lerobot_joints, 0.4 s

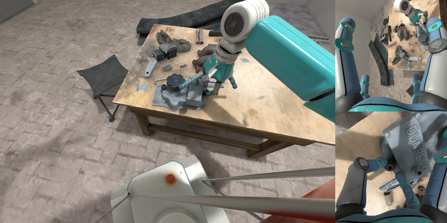R joints 9 14 -10 103 19 -97 32, 372 -265 68, 3 9 -100, 96 -28 1, 24, tips 0 -18 124, 95 0 110, 0 20 123, -96 0 109. L joints 41 36 -11 126 -92 75 -125, 406 76 474, 9 -90 -43, -96 3 -26, 126, tips 0 73 123, 73 0 123, 0 -73 123, -73 0 123. Torso joints 247. Camera 143 -25 417, 48 -19 -86, -37 -93 0
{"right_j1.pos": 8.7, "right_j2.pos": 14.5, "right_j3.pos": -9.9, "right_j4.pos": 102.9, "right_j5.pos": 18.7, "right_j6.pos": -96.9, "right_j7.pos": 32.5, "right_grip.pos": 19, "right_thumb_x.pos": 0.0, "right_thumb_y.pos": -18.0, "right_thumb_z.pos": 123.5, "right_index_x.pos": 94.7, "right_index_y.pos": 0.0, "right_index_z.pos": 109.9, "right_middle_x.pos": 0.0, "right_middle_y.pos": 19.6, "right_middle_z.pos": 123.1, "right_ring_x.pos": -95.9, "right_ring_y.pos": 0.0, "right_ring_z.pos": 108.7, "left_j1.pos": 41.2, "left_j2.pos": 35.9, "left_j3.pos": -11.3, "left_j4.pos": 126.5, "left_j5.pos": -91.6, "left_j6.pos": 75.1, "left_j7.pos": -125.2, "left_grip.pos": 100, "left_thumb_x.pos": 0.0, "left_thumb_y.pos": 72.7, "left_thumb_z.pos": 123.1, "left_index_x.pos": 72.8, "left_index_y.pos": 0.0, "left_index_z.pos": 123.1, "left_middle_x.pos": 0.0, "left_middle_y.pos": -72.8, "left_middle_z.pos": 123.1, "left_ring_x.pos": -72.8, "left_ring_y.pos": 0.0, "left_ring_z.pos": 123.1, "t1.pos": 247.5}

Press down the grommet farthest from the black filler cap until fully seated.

{"right_j1.pos": 12.0, "right_j2.pos": 15.1, "right_j3.pos": -14.4, "right_j4.pos": 101.5, "right_j5.pos": 14.6, "right_j6.pos": -101.4, "right_j7.pos": 32.6, "right_grip.pos": 6, "right_thumb_x.pos": 0.0, "right_thumb_y.pos": -8.3, "right_thumb_z.pos": 123.5, "right_index_x.pos": 96.2, "right_index_y.pos": 0.0, "right_index_z.pos": 108.5, "right_middle_x.pos": 0.0, "right_middle_y.pos": 12.0, "right_middle_z.pos": 123.1, "right_ring_x.pos": -96.1, "right_ring_y.pos": 0.0, "right_ring_z.pos": 108.5, "left_j1.pos": 41.2, "left_j2.pos": 35.9, "left_j3.pos": -11.3, "left_j4.pos": 126.5, "left_j5.pos": -91.6, "left_j6.pos": 75.1, "left_j7.pos": -125.2, "left_grip.pos": 100, "left_thumb_x.pos": 0.0, "left_thumb_y.pos": 72.7, "left_thumb_z.pos": 123.1, "left_index_x.pos": 72.8, "left_index_y.pos": 0.0, "left_index_z.pos": 123.1, "left_middle_x.pos": 0.0, "left_middle_y.pos": -72.8, "left_middle_z.pos": 123.1, "left_ring_x.pos": -72.8, "left_ring_y.pos": 0.0, "left_ring_z.pos": 123.1, "t1.pos": 247.5}
